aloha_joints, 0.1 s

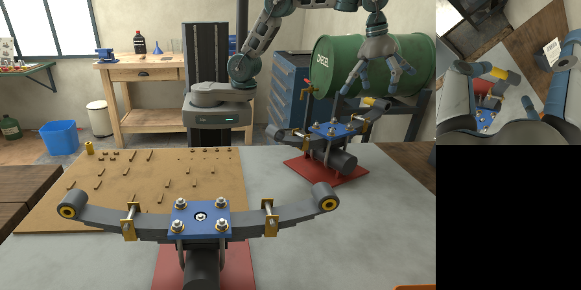R joints -76 19 22 74 -1 69 48, 358 574 239, 13 21 -97, 97 16 16, 92, tips 0 -56 158, 124 0 138, 0 55 158, -124 0 138. Torso joints 591. Base. Camera 1216 36 487, -89 1 -46, 2 100 -2
[-1.329, 0.326, 0.392, 1.298, -0.025, 1.201, 0.846, 0.57, 0.000, -0.056, 0.158, 0.124, 0.000, 0.138, 0.000, 0.055, 0.158, -0.124, 0.000, 0.138, 0.591, 0.000, 0.000, 0.000]

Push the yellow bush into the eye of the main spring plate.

[-1.339, 0.340, 0.408, 1.301, -0.019, 1.176, 0.601, 0.58, 0.000, -0.056, 0.158, 0.125, 0.000, 0.138, 0.000, 0.056, 0.158, -0.123, 0.000, 0.139, 0.590, 0.000, 0.000, 0.000]
